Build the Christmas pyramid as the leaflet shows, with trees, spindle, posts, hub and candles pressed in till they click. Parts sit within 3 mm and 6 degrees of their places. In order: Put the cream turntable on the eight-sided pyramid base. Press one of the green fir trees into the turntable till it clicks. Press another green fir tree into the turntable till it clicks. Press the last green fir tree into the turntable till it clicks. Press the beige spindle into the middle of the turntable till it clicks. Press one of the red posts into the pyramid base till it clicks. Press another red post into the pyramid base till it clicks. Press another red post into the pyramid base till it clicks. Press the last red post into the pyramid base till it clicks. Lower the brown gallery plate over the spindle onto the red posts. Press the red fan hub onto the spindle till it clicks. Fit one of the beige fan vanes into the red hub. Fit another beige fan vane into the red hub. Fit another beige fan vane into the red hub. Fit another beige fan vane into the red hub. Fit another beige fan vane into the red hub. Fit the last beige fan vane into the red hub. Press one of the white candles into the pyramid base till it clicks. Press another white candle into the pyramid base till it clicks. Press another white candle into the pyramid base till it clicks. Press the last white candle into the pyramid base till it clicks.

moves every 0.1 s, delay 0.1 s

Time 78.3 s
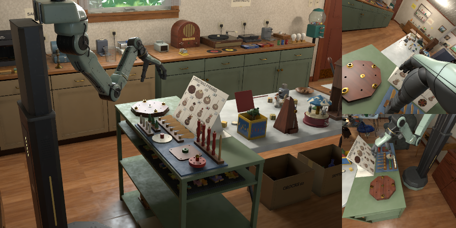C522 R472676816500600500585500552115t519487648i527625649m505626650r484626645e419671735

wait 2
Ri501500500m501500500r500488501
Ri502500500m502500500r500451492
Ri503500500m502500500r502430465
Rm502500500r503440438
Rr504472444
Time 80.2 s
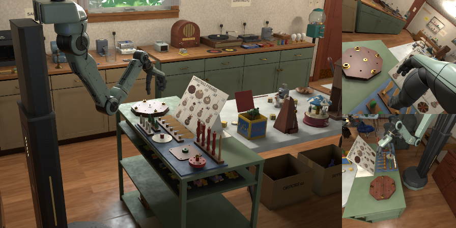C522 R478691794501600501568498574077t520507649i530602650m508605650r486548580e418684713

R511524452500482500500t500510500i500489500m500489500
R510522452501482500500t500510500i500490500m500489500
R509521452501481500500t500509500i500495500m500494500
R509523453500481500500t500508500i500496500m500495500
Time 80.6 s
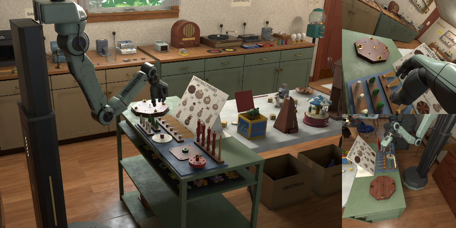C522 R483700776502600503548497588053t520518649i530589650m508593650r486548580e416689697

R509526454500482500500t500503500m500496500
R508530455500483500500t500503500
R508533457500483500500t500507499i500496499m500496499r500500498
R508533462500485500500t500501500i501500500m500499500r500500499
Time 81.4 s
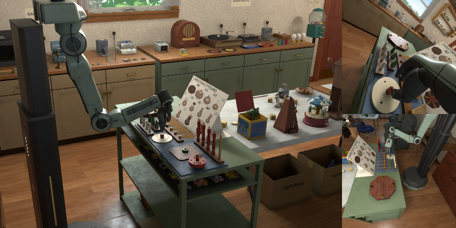C522 R490725739500600506499494600036t520528649i531584650m508584650r486548579e415691684

hold
R500500500499500500500
hold
hold
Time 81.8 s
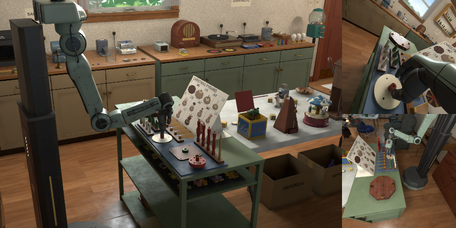C522 R491727738500600506498494600037t520528648i531584650m508585650r486548580e415691684

R499501500
R499504500
R500507500
R500511500
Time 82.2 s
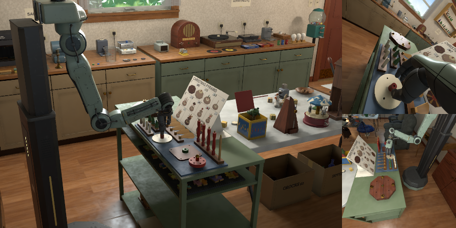C522 R491729738500600505498495600037t520528648i531584650m508585650r486548580e415691684

R500514500
R500512500
R499509500
R500504500500500500500
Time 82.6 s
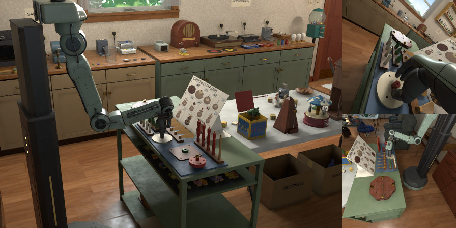C522 R490734738500600505498495600037t520528648i531584650m508585650r486548580e414691684

hold
hold
Rt500501500i500498500m500498500
Rt500504500i500495500m500495500
hold
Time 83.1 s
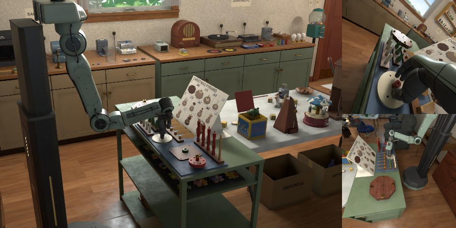C522 R491734738500600505498495600035t520529648i531583650m508584650r486548580e414691684

Rt500504500i500495500m500495500
Rt500503500i500495500m500495500
Rt500503500i500495500m500495500
Rt500503500i500495500m500495500
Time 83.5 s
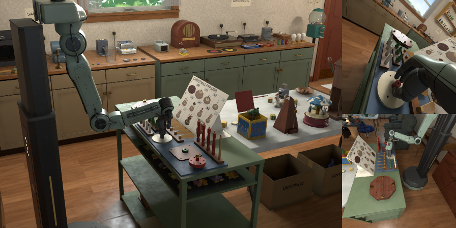C522 R491734738500600505498495600024t520533648i531577650m508577650r486548580e414691683

Rt500504500i500495500m500495500
Ri500495500m500495500
Rt499504500i500494500m500495500
Rt499501500i500494500m500495500
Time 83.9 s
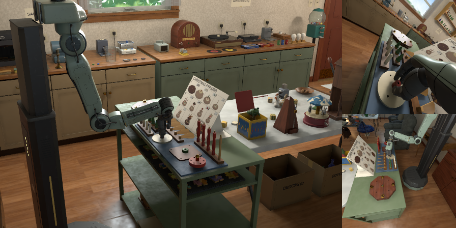C522 R490734738500600505498495600015t520537649i531571650m508571650r486548580e414691683

Ri499498500m500499500
Rt501506499i499498499m500498499r500500499
Rt501512497i499497498m500497498r500500496
Rt502514496i499494497m500495497
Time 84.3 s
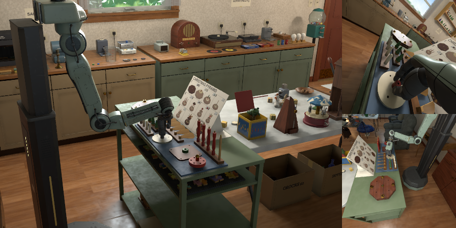C522 R490734738500600505498495600013t519537649i531569650m508569650r486548579e414691683

R500497500r500500496
R500493500t501513497i498492498m500493498r500500497
R500487500t501512497m500493498r500500497
R500484500r500501497
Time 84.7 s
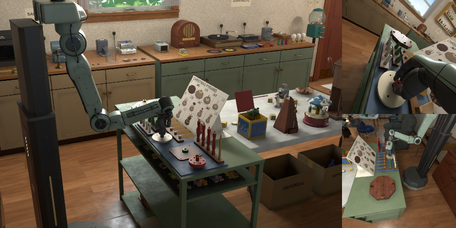C522 R490732738500600505498495600011t520539648i531569650m508569650r486549574e414691684

R500486500r500501497
R500490500
Rm499494497r500501497
hold
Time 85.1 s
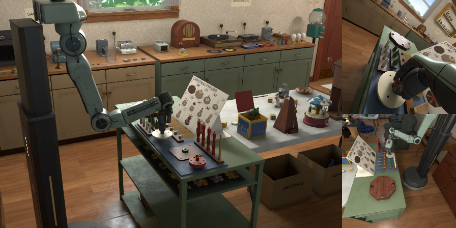C522 R491727738500600505498495600011t520538649i531569651m508569650r486550571e415691684

R500499500
R500499500r500501498
R500499500
R500494501
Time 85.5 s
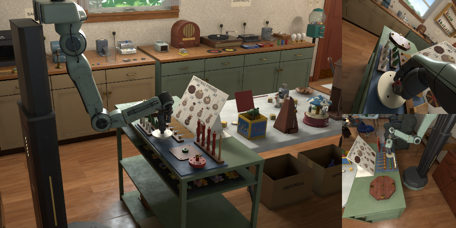C522 R490727738500600505498495600011t520538649i531569651m508568650r486551568e415691684

R500486504
R500477513500502500500
R500471524500505500500
R500471536500508500500
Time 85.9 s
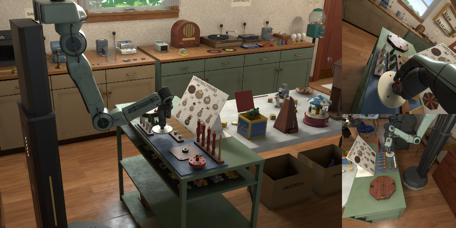C522 R490720742500600505500495600011t520538649i531569651m508568650r486551567e417691685

R499476546500510501500
R498483551501511501500
R498489552501512500500
R496495553501512499500
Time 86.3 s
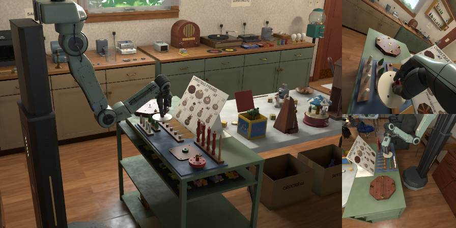C522 R490710762500600505516495599011t520538649i531569651m508568650r486551567e420689691

R494498554501512499500
R492503553501513500500
R491506552501513500500
R489508551501513499500
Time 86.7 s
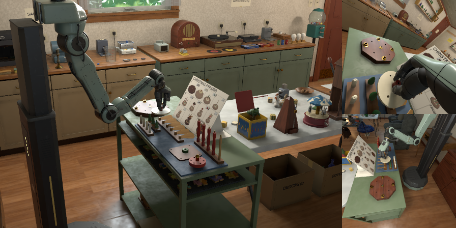C522 R486710785500600505534496594011t520538649i531569651m508568650r486551567e420687700

R487510551500513499500
R486511551500513499500
R485512551501513500500
R484512550501512500500
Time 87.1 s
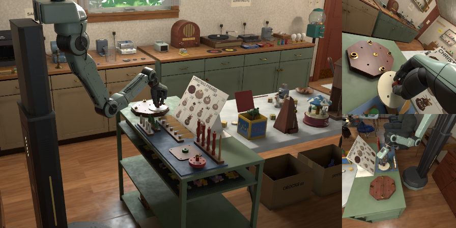C522 R480714808501600504552496585011t520538649i531569651m508568650r486551567e418685711

R484511550501512499500
R484509550501513499500
R484508550500513499500
R485506549500512499500
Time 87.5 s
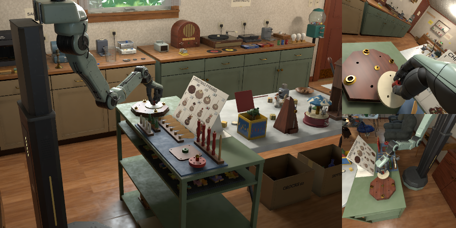C522 R473719830501600504568496574011t520538649i531569651m508568650r486551567e417679725

R486505546501512499500
R489504539501510499500
R491503531501508499500
R494504519500505500500
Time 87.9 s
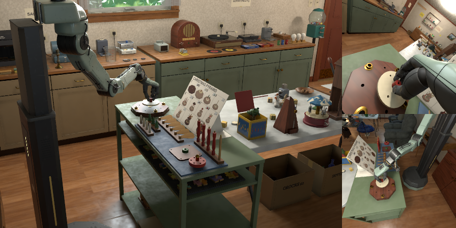C522 R467721849503600504579496562011t520538649i531569651m508568650r486551567e415668742

R498506508500502500500
R500505502
R501502499
R501500499
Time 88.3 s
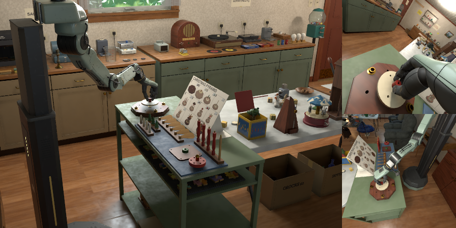C522 R466723853503600503581496559011t520538649i531569651m508568650r486551567e415662748

hold
hold
R500501500
R500502499
R501503499501499500500
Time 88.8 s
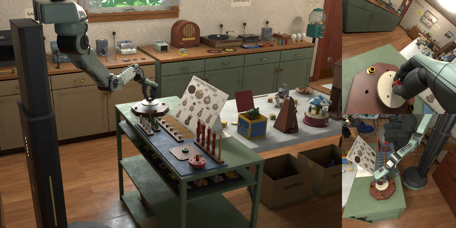C522 R466723853503600504581495559011t520538649i531569651m508568650r486551567e415663748

R501505499
R500506499
R500505500
R499507500
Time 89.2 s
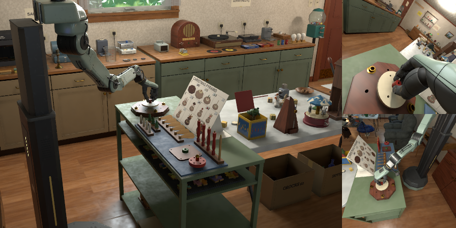C522 R466725852503600505580495560010t520538649i531569650m508568650r486551567e415663747

R499509500
R500500500
hold
hold
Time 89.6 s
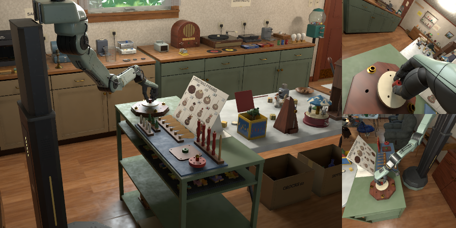C522 R466725853503600505580495560010t520538649i531568650m508568650r486551567e415663747

hold
hold
hold
R499498500
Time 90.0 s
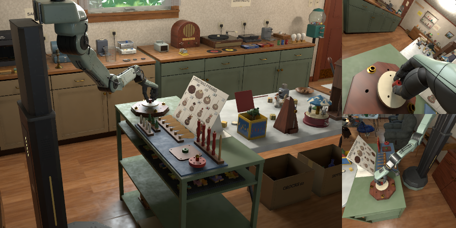C522 R466725853503600505580495560010t520538649i531568650m508568650r486551567e415663747

R499496500
R500495500
R500495500
hold
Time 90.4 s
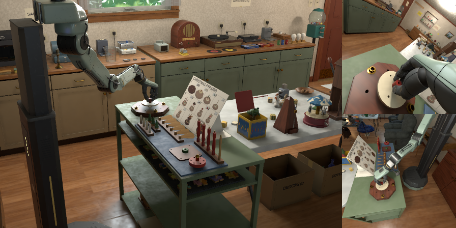C522 R466724853503600505580495560010t520538649i531568650m508568650r486551567e415663747

hold
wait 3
R500500499
R500502499501501499500
R500504499t501513496m500496498r500501500
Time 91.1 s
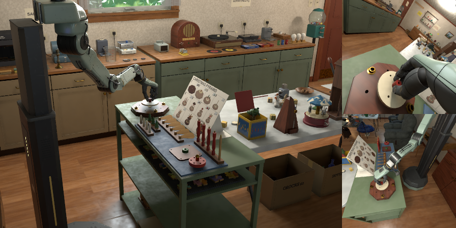C522 R466723853503600505580495560010t520538649i531568650m508568650r486551567e415663747

R500505500
R500505500
R500505500
R500506499
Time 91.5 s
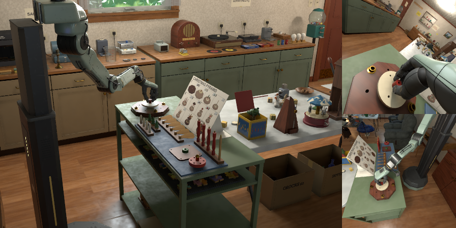C522 R466725852504600505581494559010t520539648i531569651m508569650r486552567e415664747

R500506499
R500505500
R501505500
R501504500
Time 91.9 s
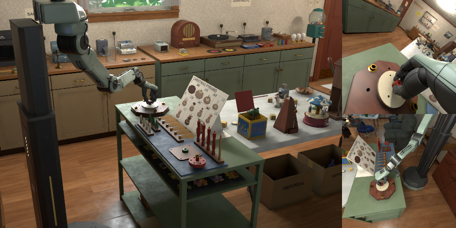C522 R466728852504600505580494559010t520539648i531569651m508569650r486552567e415663747

hold
hold
Rt501509498i499495498m500497499
Rt500503500i500498500m500499500
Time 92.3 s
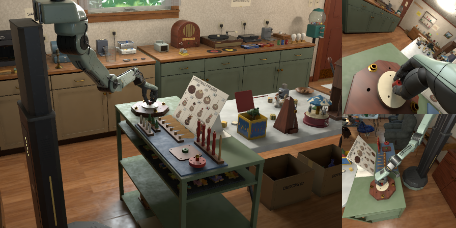C522 R466729853504600505580494559010t520539648i531568651m508568650r486552567e415663747

R500501499t500499500i500501500m500501500
hold
Ri499501500m500501500
Rt500499500i500501500m500501500
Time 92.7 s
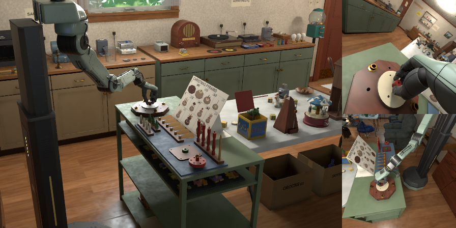C522 R466729852504600505580494559014t520537649i531570651m508570650r486552567e415663747

Rt500497500i500503500m500504500
Rt500493500i500509499m500509500r500498504
Rt500490499i499514498m500512500r500499506
Rt500494500i500510499r500499506
Rt500498500i500504500r500499506
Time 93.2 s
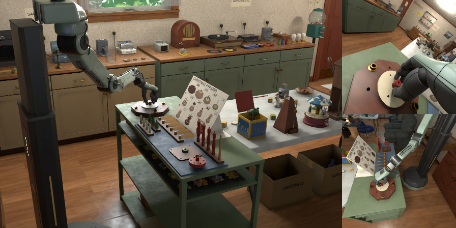C522 R466729852504600505581494559029t519530649i531579650m508578650r486551571e415663747

Rt500502500r500499505
R500499500t500502500r500498505
R500493500
R500486500t500502500i500498500m500498500r500499502
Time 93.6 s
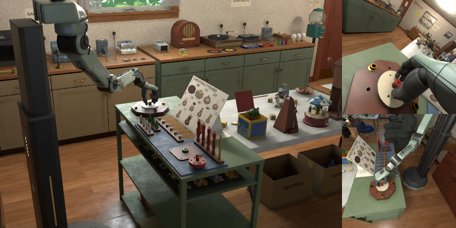C522 R466729852504600505580494559034t519529648i531583650m508583650r486549578e415663747

R500476498500498500500i500499500m500499500
R500469493500496500500t500506499i500497499m500497499r500500498
R501471483500494500500t499500500i500499500m501500500r500500501
R502477474499492499500t500504500i500498500m500498500r500500499
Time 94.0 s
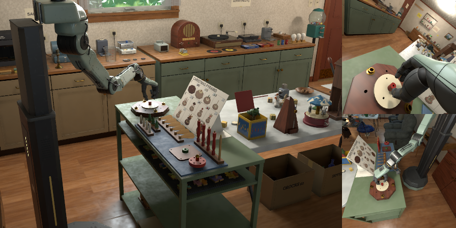C522 R466719851504600506579493561030t520531648i531581650m508581650r486548579e414666744

R502484465499490499500t500498501i500501501m500500501r500500501
R502489458499490499500t501503500i500499500m500499500
R502494452499490499500t500498500i500501500m500501500
R503499449500490500500
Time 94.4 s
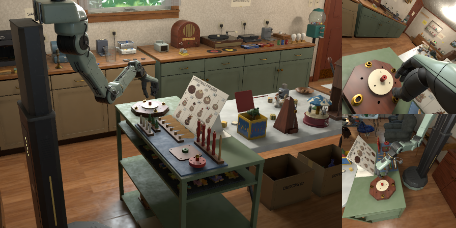C522 R467711837505600506570492571028t519533649i531581650m508580650r486548579e414676731

R503503447500491500500
R503506446500491500500
R502508446500492500500
R502511447500492499500
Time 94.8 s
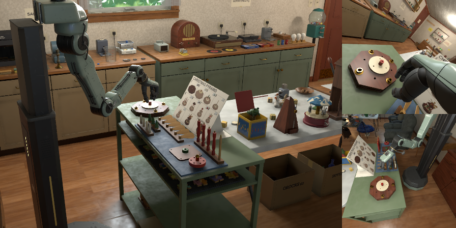C522 R468711814505600508558490581030t519532648i531581650m508581650r486548579e411686712

R502512452500493499500
R502511460500494500500
R501510472500496500500
R501509484
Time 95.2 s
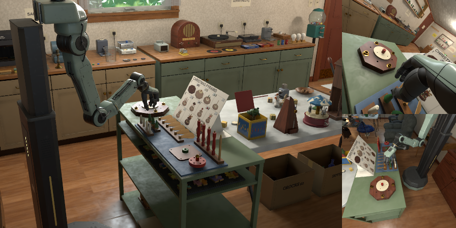C522 R469716794506599510549488586030t519531648i531581650m508581650r486548579e405692696

R500507494
hold
hold
hold
